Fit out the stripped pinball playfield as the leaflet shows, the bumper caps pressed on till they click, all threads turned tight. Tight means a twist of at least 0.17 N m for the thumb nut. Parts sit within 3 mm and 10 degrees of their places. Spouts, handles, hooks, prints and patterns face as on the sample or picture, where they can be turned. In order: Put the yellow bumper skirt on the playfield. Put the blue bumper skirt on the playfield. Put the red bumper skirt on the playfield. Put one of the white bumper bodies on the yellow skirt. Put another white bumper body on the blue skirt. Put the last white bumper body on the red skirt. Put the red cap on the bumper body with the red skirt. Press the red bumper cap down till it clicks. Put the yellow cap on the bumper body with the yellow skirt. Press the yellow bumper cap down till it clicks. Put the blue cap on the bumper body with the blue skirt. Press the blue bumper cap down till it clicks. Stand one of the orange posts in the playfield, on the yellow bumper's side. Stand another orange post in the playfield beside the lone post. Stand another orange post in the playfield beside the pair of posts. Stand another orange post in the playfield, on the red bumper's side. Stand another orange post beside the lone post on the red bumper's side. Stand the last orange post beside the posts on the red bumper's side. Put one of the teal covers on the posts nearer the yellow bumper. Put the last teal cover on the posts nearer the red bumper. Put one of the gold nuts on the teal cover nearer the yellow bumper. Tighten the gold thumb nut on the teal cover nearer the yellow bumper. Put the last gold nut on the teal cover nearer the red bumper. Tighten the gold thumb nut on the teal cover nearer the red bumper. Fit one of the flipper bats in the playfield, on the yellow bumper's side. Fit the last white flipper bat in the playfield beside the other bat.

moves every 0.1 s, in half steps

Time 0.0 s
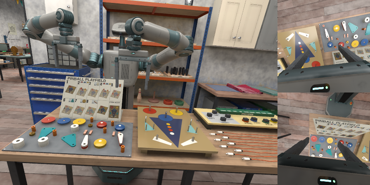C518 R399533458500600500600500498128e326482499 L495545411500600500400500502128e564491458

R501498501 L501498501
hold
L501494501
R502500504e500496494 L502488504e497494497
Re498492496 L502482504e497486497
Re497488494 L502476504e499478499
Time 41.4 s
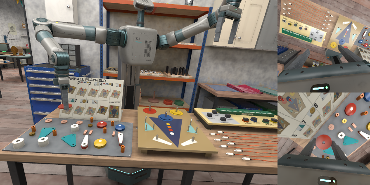C518 R401586433500600500556500417069e350479486 L621482460500600500413500451128e641436540

R653494501
R653496501
R654496499
R656498501
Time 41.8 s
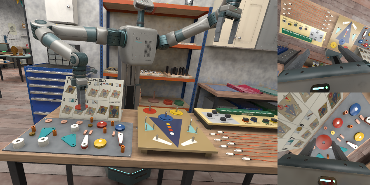C518 R427586433500600500556500417069e358485470 L621482460500600500413500451128e641436540

R654498502e593540376
R655498505e603534377
R653496509
R652496517
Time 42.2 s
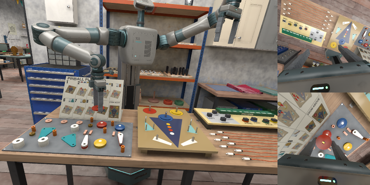C518 R451586433500600500555500417069e373490451 L621482460500600500413500451128e641436540

R651496526
R650498536
R647498547
R643498557e643534419
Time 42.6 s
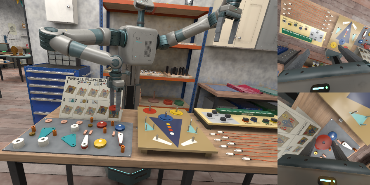C518 R474586438500600500556500417069e392496436 L621482460500600500413500451128e641436540

R638498568e649532427
R635496577
R630498586
R625498592
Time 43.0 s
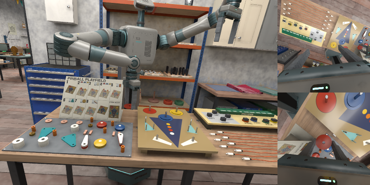C518 R495585448500600500555500417069e415501426 L621482460500600500413500451128e641436540

R618498593
R614498592e659538479
R608500590e654534488
R602504584e647528496
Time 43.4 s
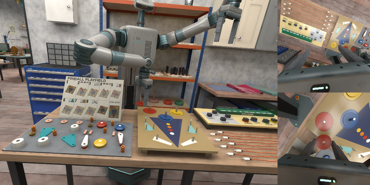C518 R513586462500600500556500417069e440508422 L621482460500600500413500451128e641436540

R592508578e631532505
R578512565e612528510
R553518546e576528512
R530522527
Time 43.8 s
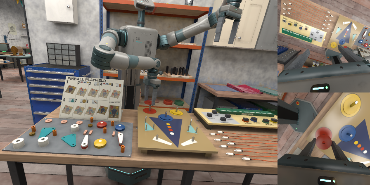C518 R526587473500600500556500417069e459512423 L621482460500600500413500451128e641436540

R511520512
R503514506
hold
hold
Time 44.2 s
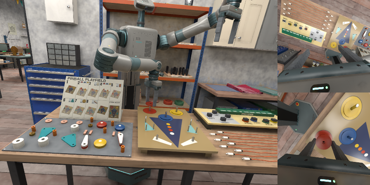C518 R528590474500600500556500417069e461515424 L621482460500600500413500451128e641436540

hold
hold
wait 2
R494500500
hold
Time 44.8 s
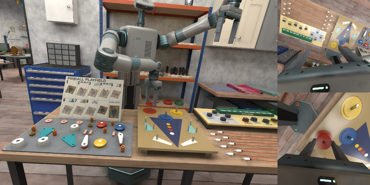C518 R528590474500600500556500417069e460515424 L621482460500600500413500451128e641436540

hold
hold
hold
R497506503
R497514503
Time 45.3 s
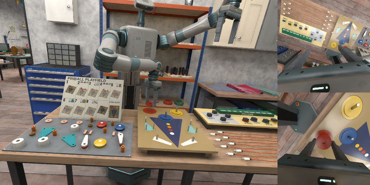C518 R527591474500600500556500417069e460515424 L621482460500600500413500451128e641436540

R497524503
R499532501
R499542501
R499550501
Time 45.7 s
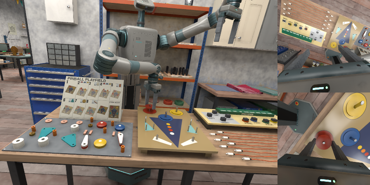C518 R527596475500600500556500417069e460518425 L621482460500600500413500451128e641436540

R499548501
R499540501
R499528501
hold
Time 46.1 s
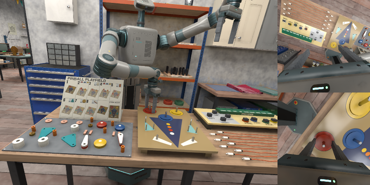C518 R527602475500600500556500417069e459522426 L621482460500600500413500451128e641436540

hold
hold
hold
R499504501500500500513
hold
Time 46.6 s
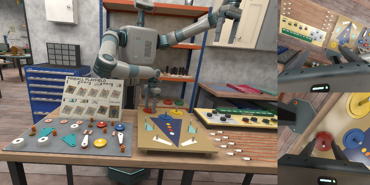C518 R528602474500600500556500417078e459522426 L621482460500600500413500451128e641436540

hold
hold
R496492504
R496472504
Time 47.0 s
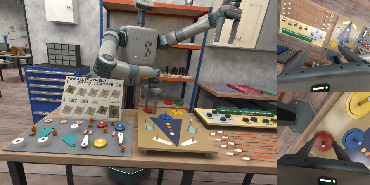C518 R528602474500600500556500417082e459522426 L621482460500600500413500451128e641436540

R494446500
R493416496
R476412481
R450422460e439434478
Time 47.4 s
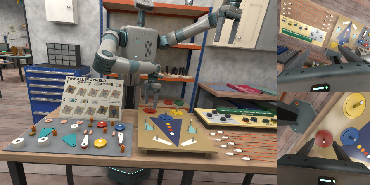C518 R527593474500600500556500417082e458516424 L621482460500600500413500451128e641436540

R422446435
R401468416
R388484406
R383492400
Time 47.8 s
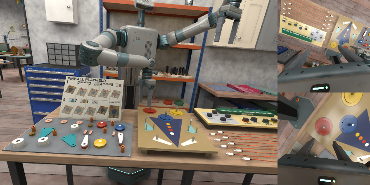C518 R516586464500600500556500417082e440508422 L621482460500600500413500451128e641436540

R380496403e341456523
R378498406e346458533
R374500410e352456541
R370500414
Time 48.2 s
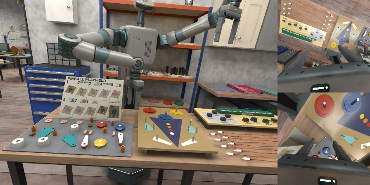C518 R496586447500600500556500417082e415501426 L621482460500600500413500451128e641436540

R367498420
R363498427
R361498433
R358498439
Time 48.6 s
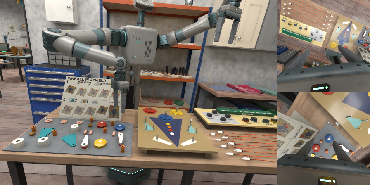C518 R475586434500600500556500417082e393496436 L621482460500600500413500451128e641436540

R356498445
R353498451
R353500453
R356502456
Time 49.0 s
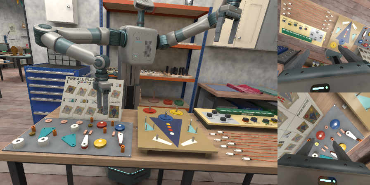C518 R453586426500600500556500417082e375491449 L621482460500600500413500451128e641436540

R364508460
R369516463
R382530466
R397542471
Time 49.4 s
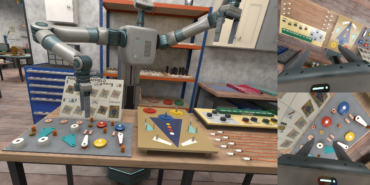C518 R432588419500600501556500417082e365488460 L620482460500600500413500451128e641436540

R418554477
R443564486
R464562492
R483554498
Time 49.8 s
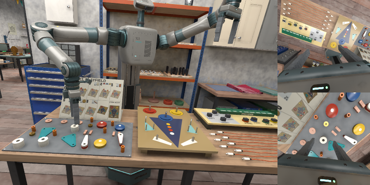C518 R421598416500600501556500417082e363488462 L620482460500600500413500451128e641436540

R492538500
R499522501
R500510503
hold
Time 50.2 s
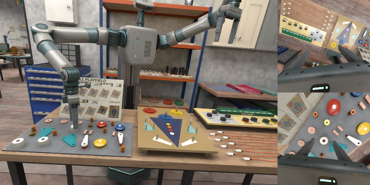C518 R420603415500600500556500417082e364490461 L621482460500600500413500451128e641436540

R500500503
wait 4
R503496503
hold
hold
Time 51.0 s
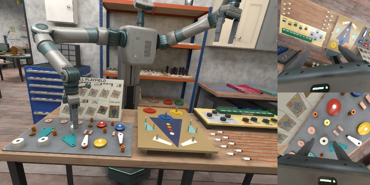C518 R421603415500600500556500417082e365490461 L621482460500600500413500451128e641436540

hold
R503498503500500500468
hold
hold
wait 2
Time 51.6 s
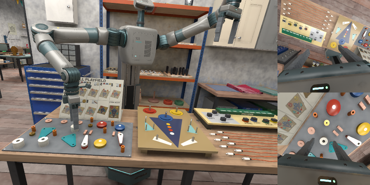C518 R421603415500600500556500417082e365490461 L621482460500600500413500451128e641436540

hold
hold
R500496503
R500498503
R500510503
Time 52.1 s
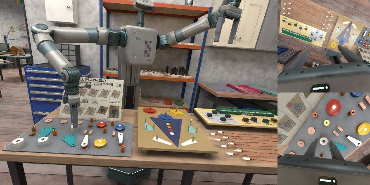C518 R421603416500600500556500417050e365490461 L621482460500600500413500451128e641436540

R503522503e512504484
R503530503
R501530501
R501524501
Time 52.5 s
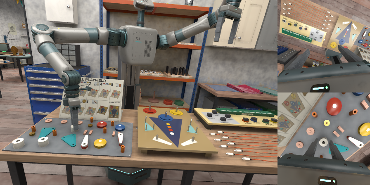C518 R421607415500600500556500417050e366491459 L621482460500600500413500451128e641436540

R500516503
R500508503
hold
hold
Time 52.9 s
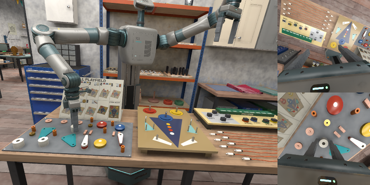C518 R421610416500600500556500417050e367492458 L621482460500600500413500451128e641436540

hold
R501498501499500501460
R501498501499500501460
R500498503500500500460
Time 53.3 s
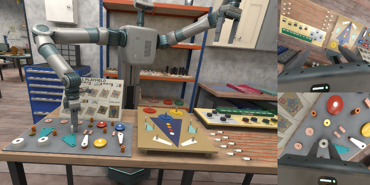C518 R421610415500600500556500417037e367492458 L621482460500600500413500451128e641436540

hold
R500494503
R502478504
R504454504
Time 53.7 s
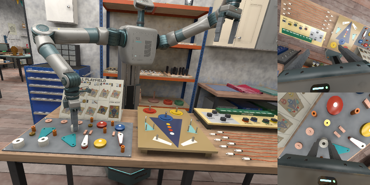C518 R421609416500600500556500417037e367491458 L621482460500600500413500451128e641436540

R510426507
R520406510
R541398518
R561400525
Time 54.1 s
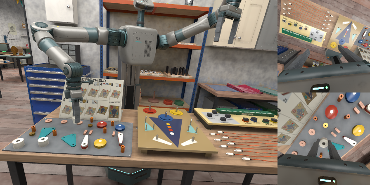C518 R425595417500600500556500417037e364488462 L620482460500600500413500451128e641436540

R585412534
R601428540
R618446545
R627462550500500500500e560514430
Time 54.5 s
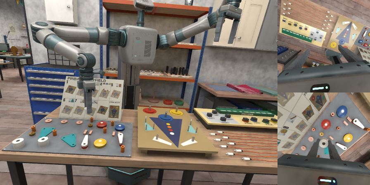C518 R440584423500600500556500417037e367488458 L621482460500600500413500451128e641436540

R636478556e578516417
R640488557
R643492557
R644496558
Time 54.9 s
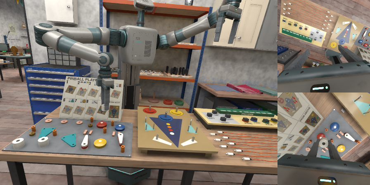C518 R461582431499600500556500417037e379491446 L621482460500600500413500451128e641436540

R644496558
R644498558e637532414
R644498558e646530419
R644498558e653526426
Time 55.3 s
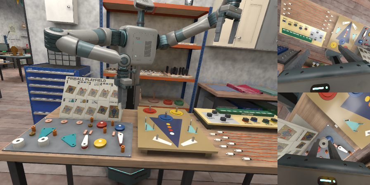C518 R484582440499600500556500417037e399496432 L621482460500600500413500451128e641436540

R644498558
R644498558
R644498558
R644498558
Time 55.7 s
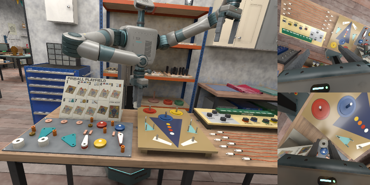C518 R506583448499600500556500417037e424500423 L621482460500600500413500451128e641436540

R644498558499500499500
R644498558e671518487
R644496558e667518497
R643496557e663514507
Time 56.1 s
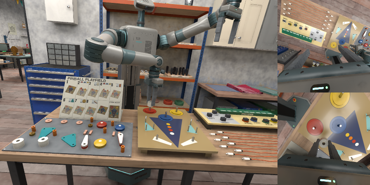C518 R526583456499600500556500417037e450504421 L621482460500600500413500451128e641436540

R643496557e659516518
R643498557e657514526
R642498555
R637500554
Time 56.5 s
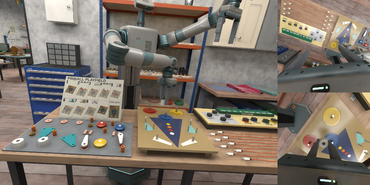C518 R551583465499600500556500417037e475506424 L621482460500600500413500451128e641436540

R629500552
R620502549
R608506544
R593512538
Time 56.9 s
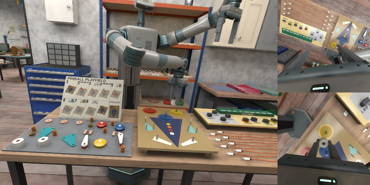C518 R569583473499600500556500417037e494508431 L621482460500600500413500451128e641436540

R565518527
R535524515
R513520506
R501514501
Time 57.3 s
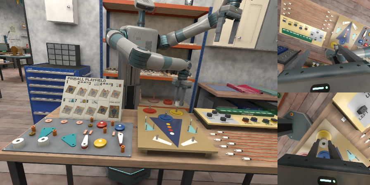C518 R576587475500600499556500417037e501510436 L621482460500600500413500451128e641436540

R499506501
hold
hold
hold
